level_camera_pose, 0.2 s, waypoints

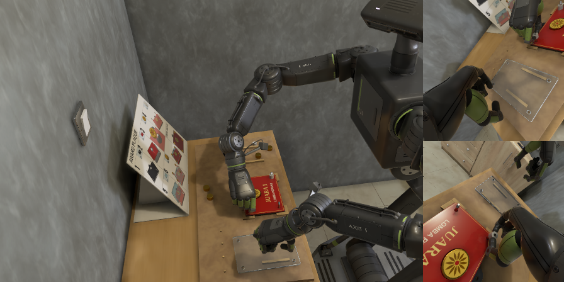R 12 950 899, -1 100 -1, 22 -1 -98, 3, tips 18 34 106, 18 59 108, 7 45 63, -10 43 56, -22 41 51. L 71 885 681, 0 100 1, 93 0 -37, 17, tips 17 -24 107, 17 -69 107, 6 -44 74, -10 -40 66, -22 -39 59. Base. Camera 992, -7 59 80, 99 11 0
R503737475499600499522499402003t500500500i500500500m500500500r500500500l500500500 L518721420500600501593500463017t500500500i500500500m500500500r500500500l500500500 B500500500

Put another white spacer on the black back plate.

R503739475499600499522500402000t500504498i501496498l501499501
